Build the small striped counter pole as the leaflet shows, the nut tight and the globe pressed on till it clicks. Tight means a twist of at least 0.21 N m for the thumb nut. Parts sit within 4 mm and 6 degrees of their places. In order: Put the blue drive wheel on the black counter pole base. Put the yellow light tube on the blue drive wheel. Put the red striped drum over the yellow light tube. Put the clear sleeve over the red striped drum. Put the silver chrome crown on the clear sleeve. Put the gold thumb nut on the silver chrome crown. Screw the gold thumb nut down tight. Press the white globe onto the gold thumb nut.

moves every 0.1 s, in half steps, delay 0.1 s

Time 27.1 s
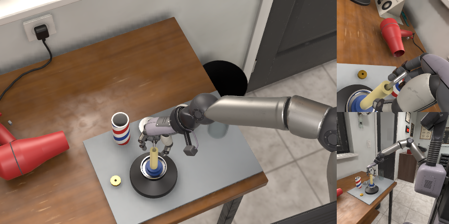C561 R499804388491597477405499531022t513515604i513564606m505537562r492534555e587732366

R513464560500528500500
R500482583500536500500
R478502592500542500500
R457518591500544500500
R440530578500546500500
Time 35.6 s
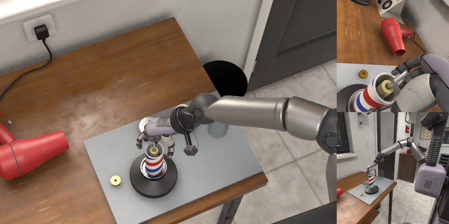C561 R499804388492597475405500531042t512502604i512576605m506537561r492534554e586732365

R503420499500506500500r500500501
R519408511500512500500
R546414531500516500500
R572438554500518500500
R592468569500518500500
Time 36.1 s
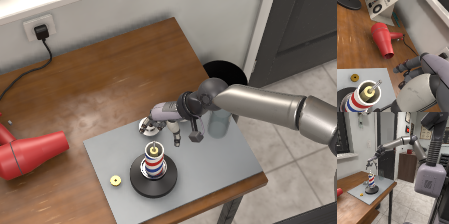C561 R503789391490597476407500538052t512495604i512584605m506537562r492534555e590726359

R603496575500520500500
R604516578500520500500
R603530575501520498500
R599542574501518498500
R596550571501518498500
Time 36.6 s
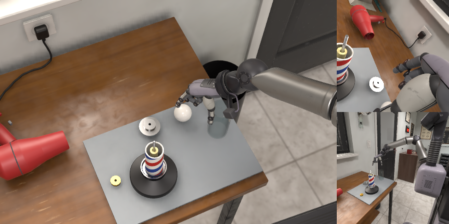C561 R525789408486597478414500551052t512495604i512583605m506537562r492534555e604726361

R593558567501518498500
R582560561500518500500
R569560550500516500500
R550552537501512498500
R534540523501508498500
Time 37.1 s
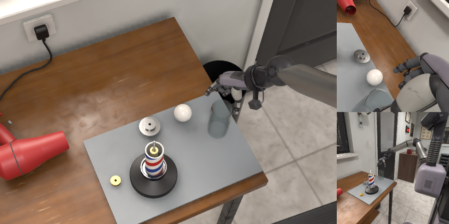C561 R542802421484596479421500561052t512495604i512583605m506537562r492534555e614731366

R521524514
hold
hold
hold
hold
R490512499
